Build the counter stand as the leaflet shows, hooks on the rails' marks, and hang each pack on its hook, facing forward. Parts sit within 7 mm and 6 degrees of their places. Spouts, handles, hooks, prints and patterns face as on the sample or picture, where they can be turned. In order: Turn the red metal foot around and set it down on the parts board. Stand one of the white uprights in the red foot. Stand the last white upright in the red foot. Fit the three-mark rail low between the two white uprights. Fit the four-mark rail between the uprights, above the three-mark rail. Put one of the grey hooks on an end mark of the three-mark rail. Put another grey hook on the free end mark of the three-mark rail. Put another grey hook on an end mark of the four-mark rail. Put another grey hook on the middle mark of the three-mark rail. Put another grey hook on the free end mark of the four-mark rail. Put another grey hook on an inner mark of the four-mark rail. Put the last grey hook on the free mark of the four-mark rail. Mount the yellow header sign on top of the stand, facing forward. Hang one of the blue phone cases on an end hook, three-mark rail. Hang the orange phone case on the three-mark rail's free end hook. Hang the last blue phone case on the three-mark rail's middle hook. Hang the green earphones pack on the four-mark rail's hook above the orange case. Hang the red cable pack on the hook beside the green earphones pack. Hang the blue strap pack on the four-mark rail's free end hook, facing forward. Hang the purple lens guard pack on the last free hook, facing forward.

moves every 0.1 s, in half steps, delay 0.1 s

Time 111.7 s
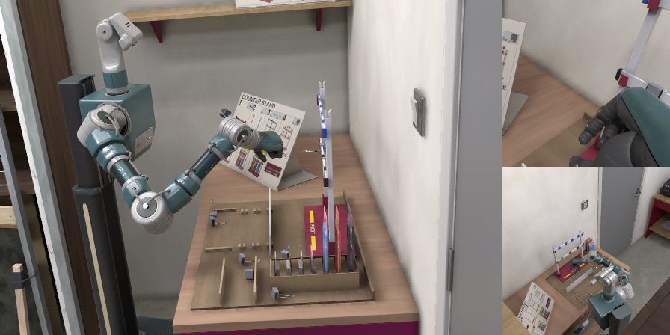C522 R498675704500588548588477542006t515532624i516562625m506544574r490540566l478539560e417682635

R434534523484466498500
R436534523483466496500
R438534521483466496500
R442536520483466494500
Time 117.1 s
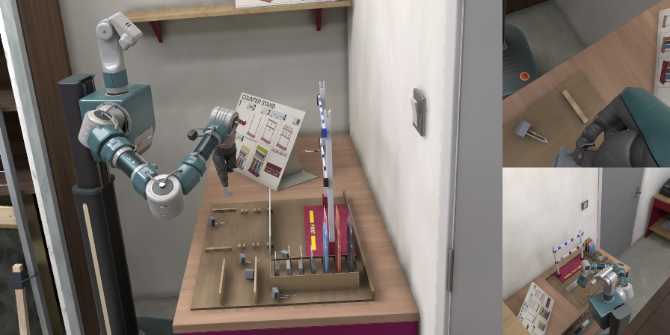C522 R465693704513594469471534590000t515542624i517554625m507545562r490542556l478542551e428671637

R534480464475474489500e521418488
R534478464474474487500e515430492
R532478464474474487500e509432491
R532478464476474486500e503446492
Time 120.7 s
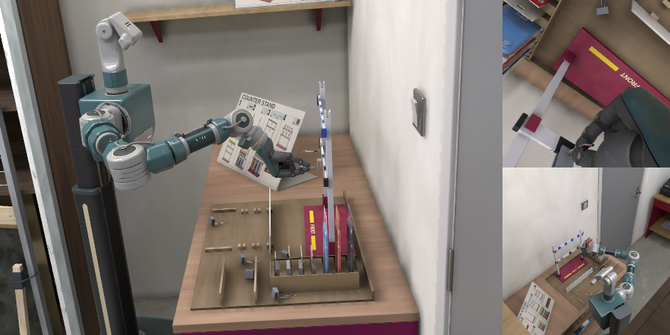C522 R525663651598517495483598505000t516542624i517554625m507545562r490543556l478542551e411641618

R508490503507500523500
R510494503503500514500
R514496502501500506500
R514502502500500502500
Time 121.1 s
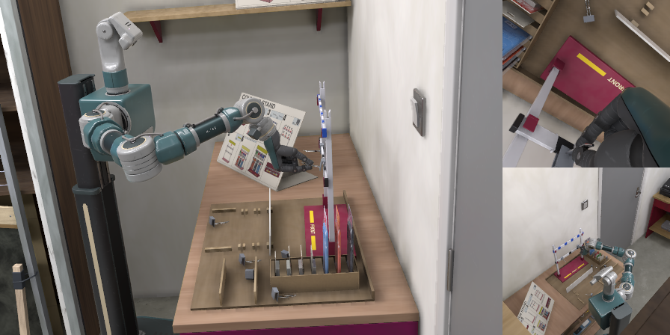C522 R527662651595532496469595508000t516542624i517554625m507545562r490543556l478542551e418637621

R510506503
R502512502
R498514500
R496514502
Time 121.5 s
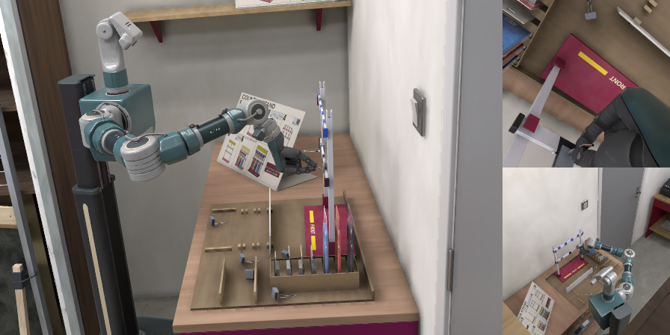C522 R529664651595532496468594508000t516542624i517554625m507545562r490543556l478542551e420637622

R496514502
R496516504
R496518502
R498516502
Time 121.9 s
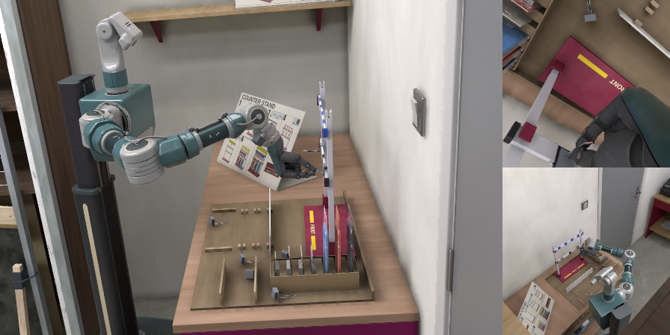C522 R528667651595532496468594508000t516542624i517554625m507545562r490543556l478542551e419639622

R498510502
hold
hold
hold
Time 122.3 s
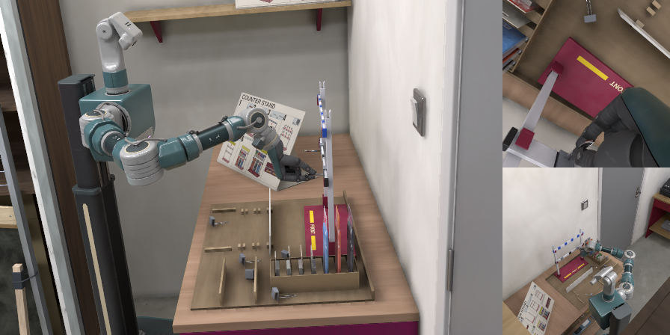C522 R528669651595532496468595508000t516542624i517554625m507545562r490543556l478542551e419640622

Rt500505499i501494498
Rt499500500i500499500
Rt500499500i500501500
Rt501499500i500502500
Rt501498500
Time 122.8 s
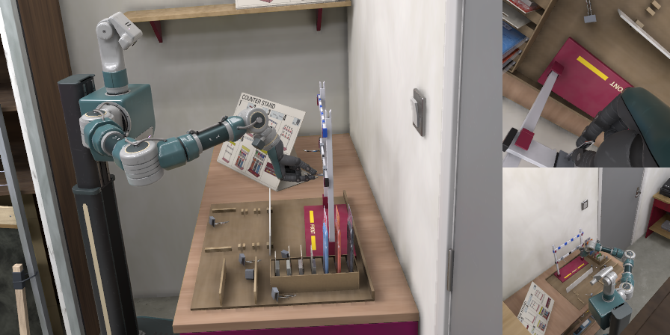C522 R528669651595532496468594508000t515540624i516556626m507545562r490543556l478542551e419640622

Rt501497500i500503500
Rt500490500i499508500m500499504r500499502l501498503
Rt499485500i498513500r500498506l500499503
Rt499485500i499513500m500499508r500500505l501498506
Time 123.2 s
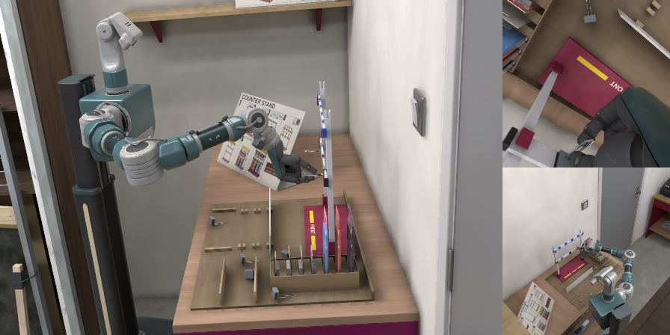C522 R528669651595532496468594508004t516534624i516561626m507544564r490542557l478541552e419640622

Rm500500505r500499503l500499504
Rm500500503r500500502
Rt500498500m500500502r500500502l500500502
Rm500500504r500500502
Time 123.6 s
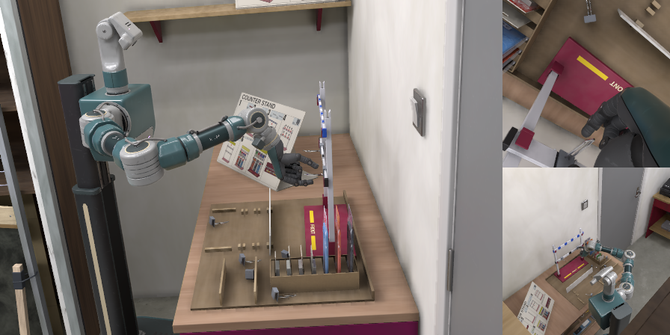C522 R528669651595532496468594508021t515522624i515572626m507544570r490541562l478540557e419640622

Rr500500502l501500502
Rr500500502
Rr500500502
Rr500499501
Rr500499501
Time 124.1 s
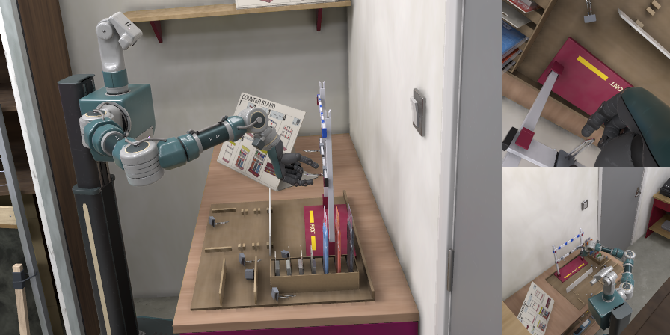C522 R528669651595532496468594508022t515522624i515572626m507544574r490541566l479540559e419640622

R492496503
R480492504
R466488504
R456484505
R443486508500498504500t500505500i500494500
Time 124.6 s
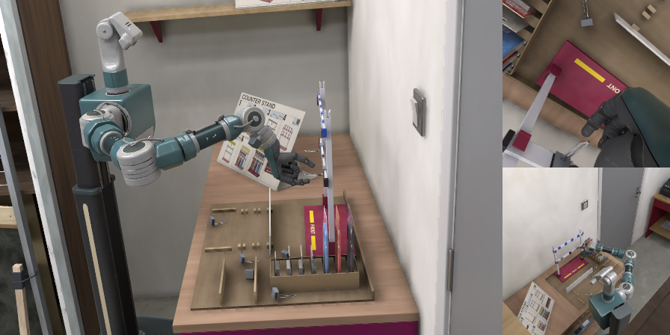C522 R525668651595532496468594508022t515522624i515572626m507544574r490540566l479540559e416640620

R427492518501494510500
R423508528504490518500t500505500i500494500
R432526537507486527500i500496499
R440540545506484534500t500507499i500492498m500500498r500500498l500500499
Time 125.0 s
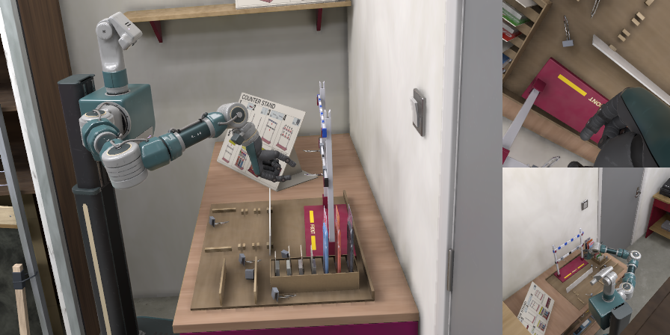C522 R511667654593538500462592508014t515526624i516567626m507544574r490540566l479540559e408639616

R445544546506482536500t500501500i500498500m499500500r501500500l500499500
R445544546506482536500i500502500r500500501e508500503
R443542546506482536500r500500501e513498505
R443540546504482536500t500499500m500500501
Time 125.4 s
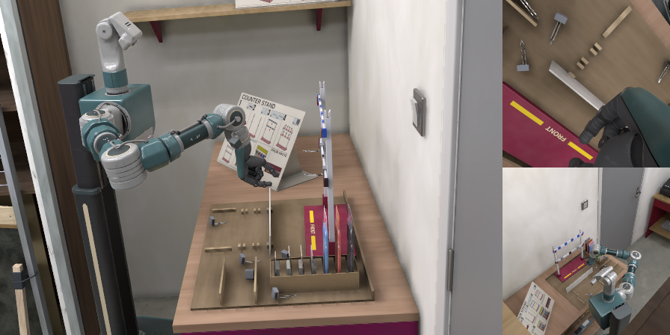C522 R498677663580559512440580506010t515529624i516563625m506544574r490540566l479539559e409639616

R443542546502482536500
R444542544502484536500
R445544546500484536500
R447544546500482536500
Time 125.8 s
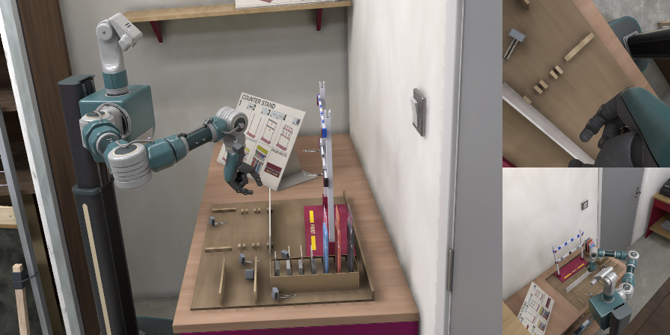C522 R486686672560577522422562499011t515528624i516565625m506544574r490540566l478539559e413640618

R447544548498482536500
R445544546496484537500
R445544546496484535500e537512524
R445544548496482535500e537516526
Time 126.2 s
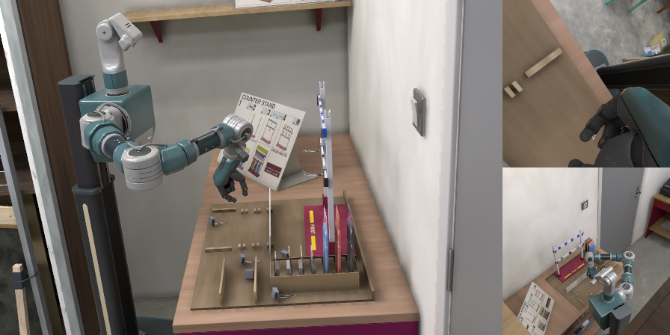C522 R473696681535590527409540488012t515528624i516565625m506544575r490540566l478539559e420644622

R445544548494482535500
R447546548493484533500
R449544546493484533500
R456536539493486529500
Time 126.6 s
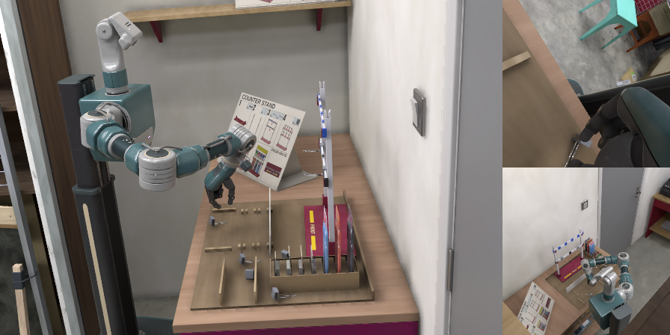C522 R461706691509596526404516475012t515528624i516565625m506544575r490540566l478539559e428648629

R467528530494490521500e529512529
R480516520497494512500e518498516
R489506509e509494507
R496500504
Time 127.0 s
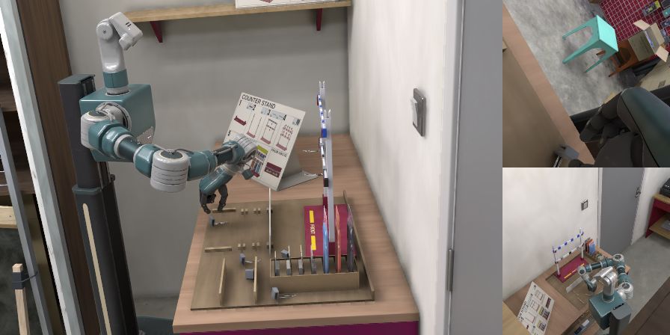C522 R453712696492597522405499467012t515528624i516565625m506544575r490540566l478539559e434652635

hold
hold
R498512504500498500500
R497524506
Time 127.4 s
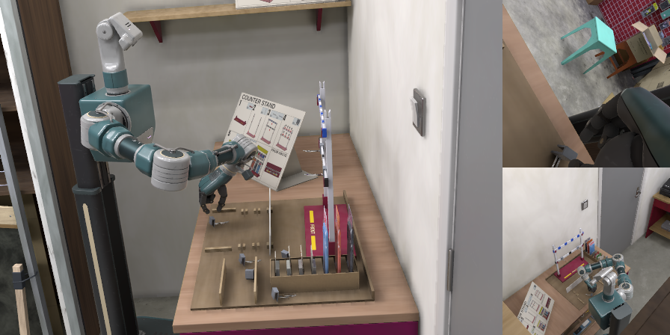C522 R453712697491597522406499467012t515528624i516565625m506544575r490540566l478539559e434651635

R493534509498498498500
R491534509498498498500
R491532509
R493526507
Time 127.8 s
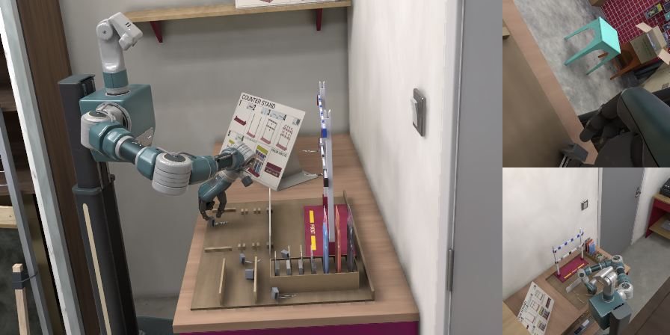C522 R452719698491597521406499465012t515528624i516565625m506544575r490540566l478539559e434655636

R494516505
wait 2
Rt500503500i499500500
Rt500505500i500497500
Rt500505500
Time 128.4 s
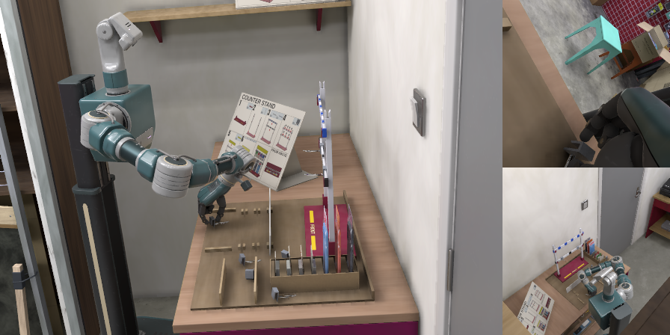C522 R451722698491597521406499465011t515529624i516565625m506544575r490540566l478539559e434657637

Rt500504500
Rt500504500i500497500
Rt500504500
Rt500504500i500497500
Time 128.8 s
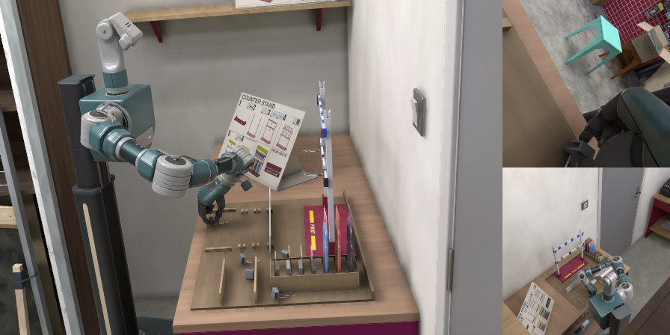C522 R451722698492597521406499465004t515534624i516562625m506544574r490540566l478539559e434657637

Rt500502500i500498500
Rt500504499i500496499m500500499r500500499
Rt500508497i501492497m500500497r500500497l501501498
Rt501512496i502488496
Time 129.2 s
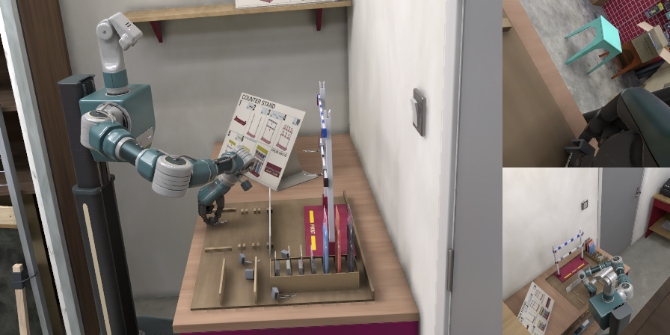C522 R451722698492597521406499465001t515536625i516561625m506544574r490540566l478539559e434657637

Rt501511496m500500497r500500497l501501497
Rt501512496m500500497r500500497
Rm500500497r500500497l500500498
Rt501511496m500500497r500500497l500500498
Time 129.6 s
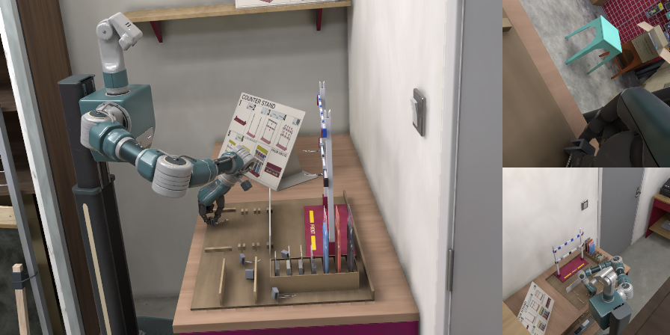C522 R451722698492597521406499465000t515538624i516560625m506544571r490540562l479540556e434657637

R498496502m500500497r500500497l500500498
R500482502500500502500
R500462502498500504500m500500497r500501497l500501498
R504442498497506506500e504470496
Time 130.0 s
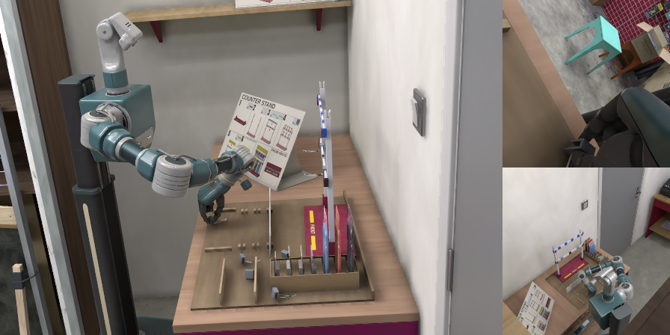C522 R451721698491597521406499465000t515538624i516560625m506544567r490540559l479540554e434656637

R508430495497516506500m500500497l500501498e501452490
R511436487498528504500e490444479
R512450485500536500500i502488496m500501498r499501499l500501499e477456470
R512458483502538498500e468472467
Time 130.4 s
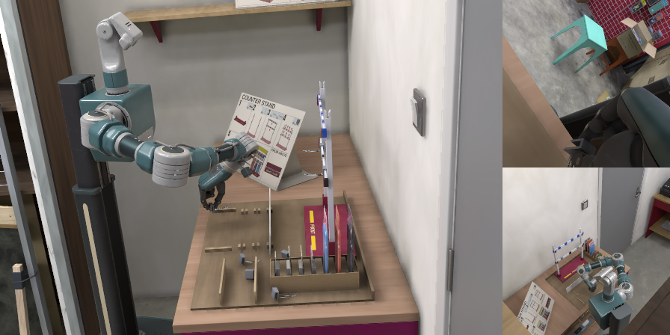C522 R453708697490597521403495476000t515538624i516560625m506544564r490541557l478541551e434647635

R512460483502538498500e469480471
R514460482500538498500r500502499
R514460484500538498500
R516460484500540498500
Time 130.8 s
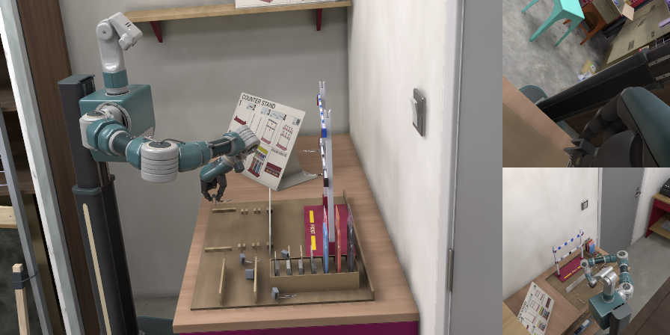C522 R456699693497597523400496503000t515538624i516560625m506545563r490542556l478542551e428642628

R516460482500540498500
R514462482500538498500
R514462484500538496500
R516462484498538496500
